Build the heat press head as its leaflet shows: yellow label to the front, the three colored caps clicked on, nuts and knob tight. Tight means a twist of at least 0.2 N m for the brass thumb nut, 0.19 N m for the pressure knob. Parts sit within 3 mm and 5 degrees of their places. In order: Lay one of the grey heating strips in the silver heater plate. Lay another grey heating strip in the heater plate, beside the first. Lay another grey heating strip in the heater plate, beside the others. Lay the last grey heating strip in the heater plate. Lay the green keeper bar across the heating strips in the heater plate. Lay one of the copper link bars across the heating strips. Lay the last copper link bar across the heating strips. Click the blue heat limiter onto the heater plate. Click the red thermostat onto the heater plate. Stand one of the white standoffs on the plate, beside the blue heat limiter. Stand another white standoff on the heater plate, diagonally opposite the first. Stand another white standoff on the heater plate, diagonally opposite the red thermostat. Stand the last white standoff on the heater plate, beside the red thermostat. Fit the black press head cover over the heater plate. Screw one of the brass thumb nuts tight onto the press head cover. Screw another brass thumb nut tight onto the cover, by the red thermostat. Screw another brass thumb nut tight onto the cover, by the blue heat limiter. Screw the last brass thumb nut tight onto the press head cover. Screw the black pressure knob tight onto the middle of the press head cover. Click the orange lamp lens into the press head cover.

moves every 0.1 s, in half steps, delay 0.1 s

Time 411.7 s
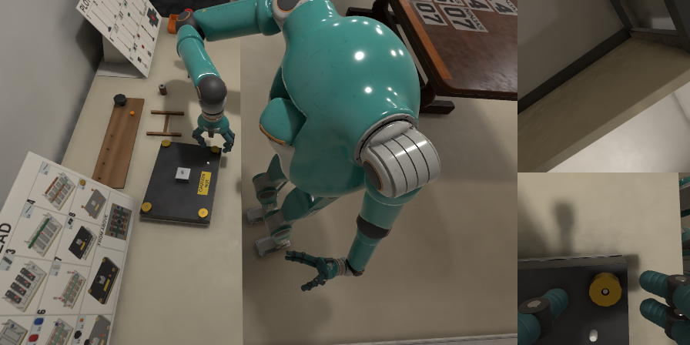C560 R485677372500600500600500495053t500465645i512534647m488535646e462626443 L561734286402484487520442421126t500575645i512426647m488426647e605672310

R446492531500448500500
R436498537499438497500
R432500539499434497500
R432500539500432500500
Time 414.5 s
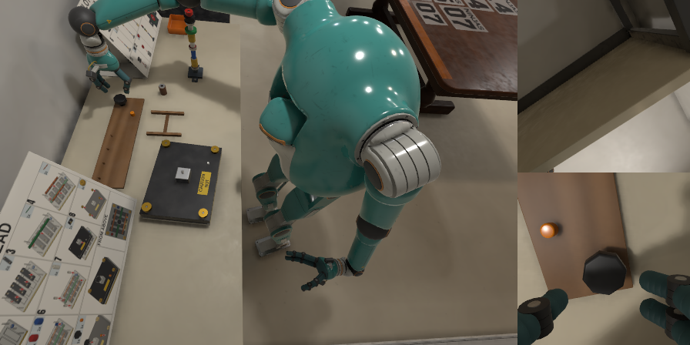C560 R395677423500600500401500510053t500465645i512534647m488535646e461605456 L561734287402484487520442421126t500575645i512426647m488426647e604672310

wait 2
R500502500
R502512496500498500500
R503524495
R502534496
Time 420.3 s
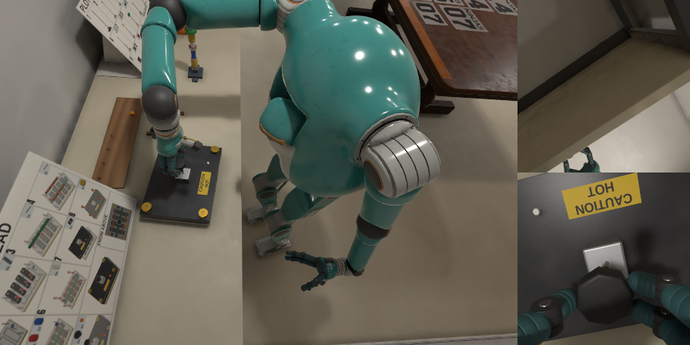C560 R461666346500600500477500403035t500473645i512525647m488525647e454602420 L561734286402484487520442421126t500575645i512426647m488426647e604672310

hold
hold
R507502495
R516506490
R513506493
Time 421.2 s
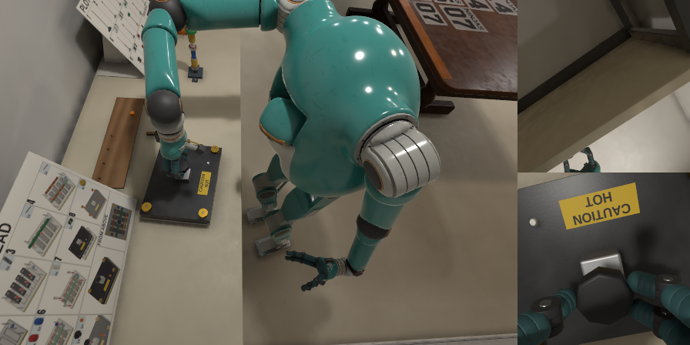C560 R464667344500600500477500403035t500473645i512525647m488525647e454603419 L561734287402484487520442421126t500575645i512426647m488426647e604672310

R500510500
R500512500
R500512500
hold
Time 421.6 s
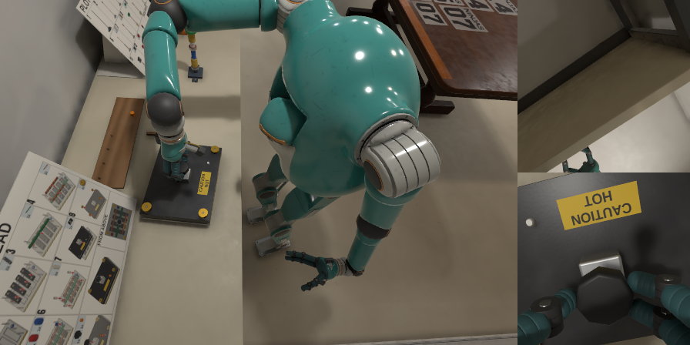C560 R464669344500600500477500403035t500472645i512525647m488525647e454604419 L561734287402484487520442421126t500575645i512426647m488426647e604672310

hold
R497506501500516500500t500509498m500494498
R499506502500540500500
R499504502500572500500t500510498
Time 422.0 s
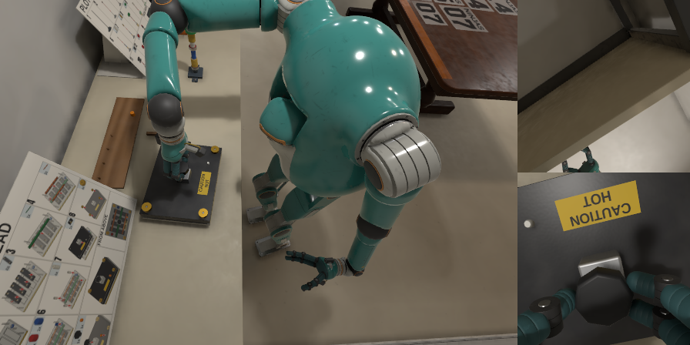C560 R464670344500600500473500404035t500472645i512525646m488525646e454604419 L562734287402484487520442421126t500575645i512426647m488426647e604672310

R500504500500598500500t500510497i500494498m500493498
R500504500500612500500t500511497i500493498m500492498
R500504500500616500500
R500504500500616500500t500512497i500492498
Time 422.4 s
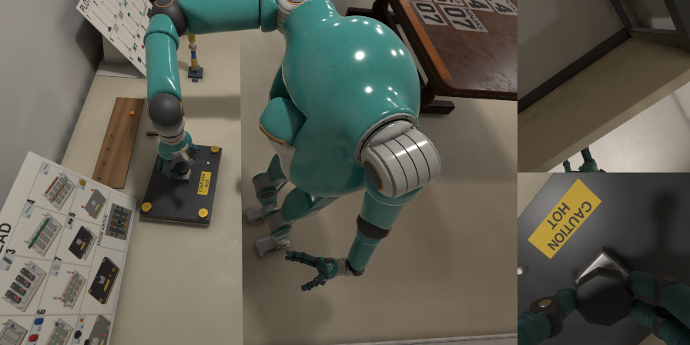C560 R464670344500600499420500440035t500473645i512525646m488525646e454606419 L562734287402484487520442421126t500575645i512426647m488426647e604672310

R500504500502616501500m500491498
R500504500502616501500
R500504500500616500500
R500502500500614500500
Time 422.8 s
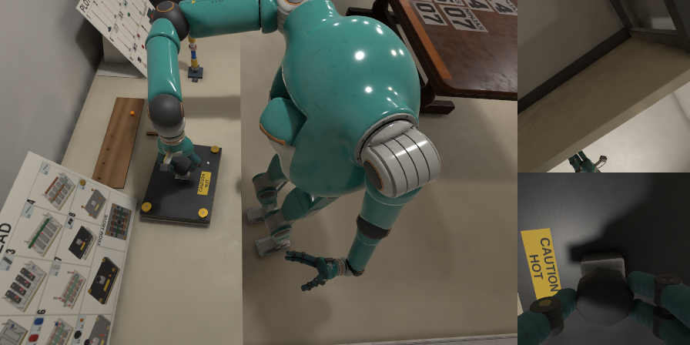C560 R464670344500600500402500522035t500473645i512525646m488525646e455609419 L561734287402484487520442421126t500575645i512426647m488426647e604672310

R500502500500614500500
R500502500500616500500
R500502500502616501500
R500502500502614501500
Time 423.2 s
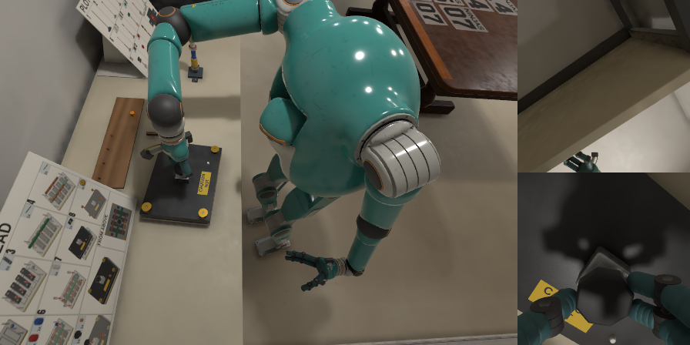C560 R464670344500600500461500592035t500473645i512525646m488525646e456613419 L561734286402484487520442421126t500575645i512426647m488426647e604672310

R500502500500614500500
R500502500500614500500
R500502500502614501500
R500502500502614501500
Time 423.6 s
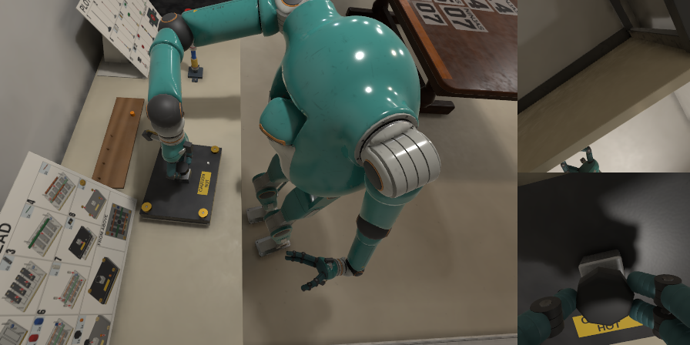C560 R464670344500600500534500594035t500473645i512525646m488525646e457617419 L561734287402484487520442421126t500575645i512426647m488426647e604672310

R500502500500614500500
R500500500500614500500e503510499
R500500500500614500500e500502500
R500500500502614501500
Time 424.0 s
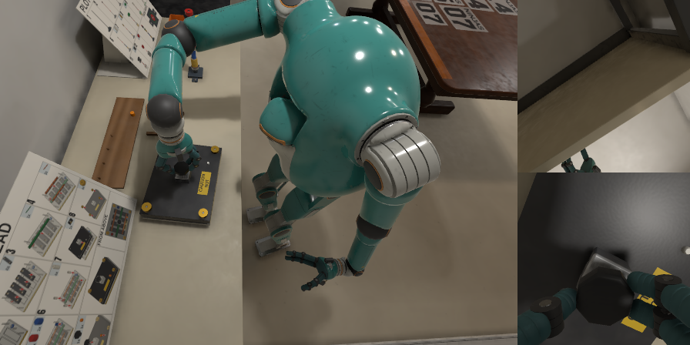C560 R464670344500600500597500526035t500473645i512525646m488525646e458620419 L561734287402484487520442421126t500575645i512426647m488426647e604672310

R500500500500614500500e500498500
R500500500500614500500
R500500500500610500500
R500500500500600500500t500510497i500493499m500492498
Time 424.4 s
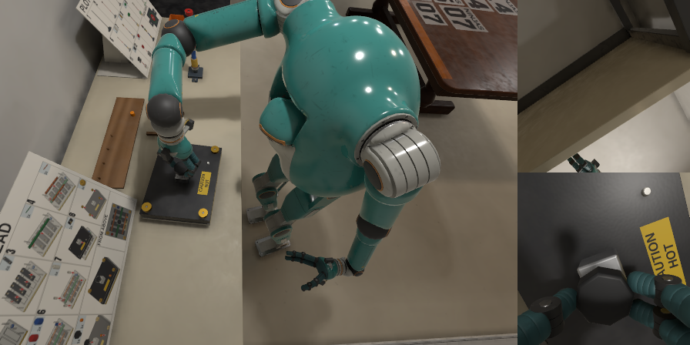C560 R464670344500600500589500454035t500473645i512525646m488525646e458621419 L561734287402484487520442421126t500575645i512426647m488426647e604672310

R500500500500582500500
R500500500500548500500
hold
hold
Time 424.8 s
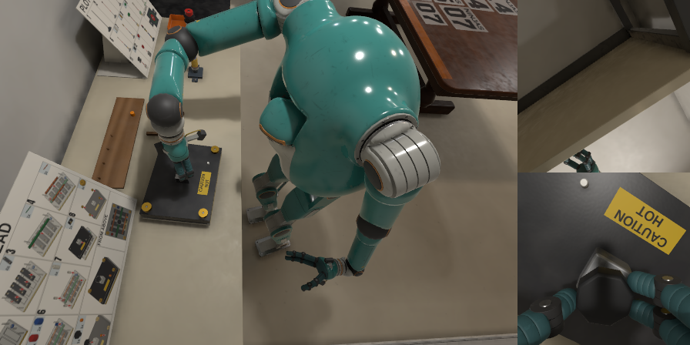C560 R464670344500600499549499413035t500473645i512525647m488525646e459624419 L561734287402484487520442421126t500575645i512426647m488426647e604672310

Rm500493498
Rt500507498i500495499m500495499
R500500500500498500500t500502500i500498500m500498500
R500500500500494500500t500499500i500501500m500501500
R500500500500480500500t500498500i500502500m500502500
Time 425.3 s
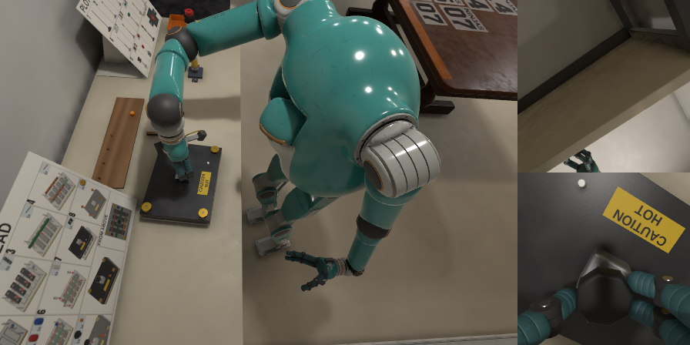C560 R464670344500600499549499413036t500472645i512525647m488525646e459624419 L561734287402484487520442421126t500575645i512426647m488426647e604672310

R500500500500460500500t500497500i500503500m500504500
R500500500500428500500t500496500i500504500m500504500
R501502498500400500500t500496500i500505500m500505500
R500500500500388500500t500498500
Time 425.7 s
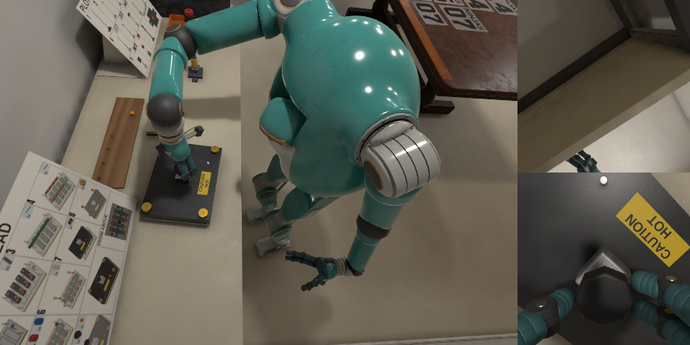C560 R464670344500600500573499432042t500469645i512528647m488529647e459622419 L561734286402484487520442421126t500575645i512426647m488426647e604672310

R500500500500384500500
R500500500500384500500
R500500500500384500500
R500500500500386500500
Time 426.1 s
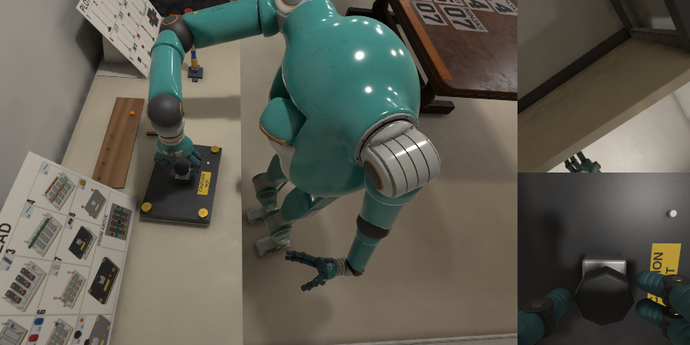C560 R464670344500600500598500521048t500467645i512532647m488532647e456616419 L561734287402484487520442421126t500575645i512426647m488426647e604672310

R500500500500386500500
R500500500501386498500
R500500500501384498500
R501500498498384499500
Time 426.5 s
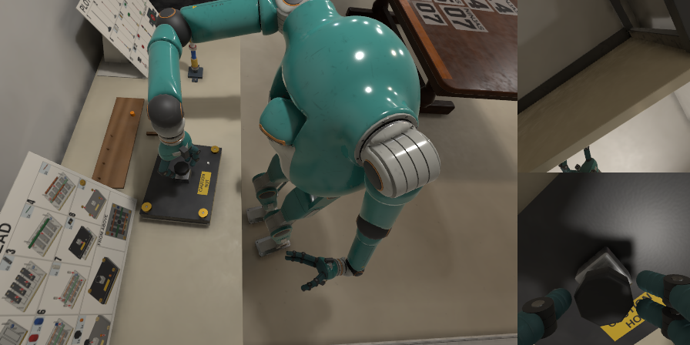C560 R464670344500600501557500582048t500467645i512532647m488532647e456612419 L561734287402484487520442421126t500575645i512426647m488426647e604672310

R501500498498384499500
R500500500500384500500
R499500502500386500500
R500500500500386500500
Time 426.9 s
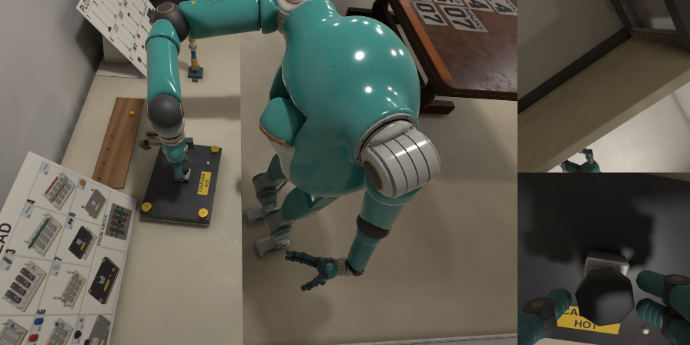C560 R464670344500600500474500597048t500467645i512532647m488532647e455609418 L561734287402484487520442421126t500575645i512426647m488426647e604672310

R500500500500384500500
R500500500500384500500
R501500503501384498500
R499500502501384498500
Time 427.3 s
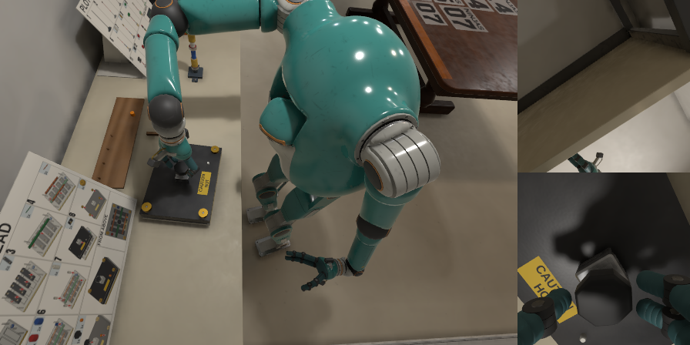C560 R464670344499600500410499543048t500467645i512532647m488532647e454606418 L561734286402484487520442421126t500575645i512426647m488426647e604672310

R500500500498384499500
R500500500498386499500
R500500500500386500500
R499500502500384500500
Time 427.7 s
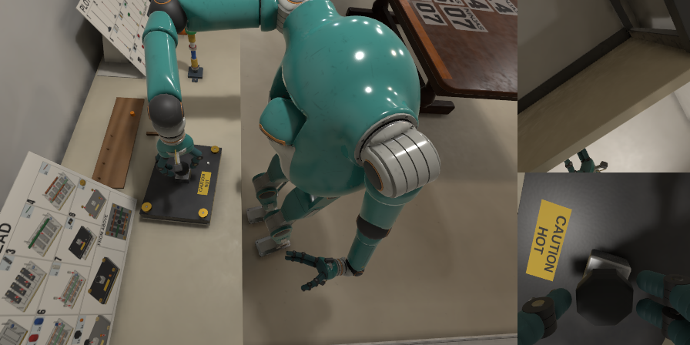C560 R464670344500600500409500459048t500467645i512532647m488532647e454603419 L561734287402484487520442421126t500575645i512426647m488426647e604672310

R499500502501386498500
R499500502500400500500
R500500500500418500500
R500500500500450500500
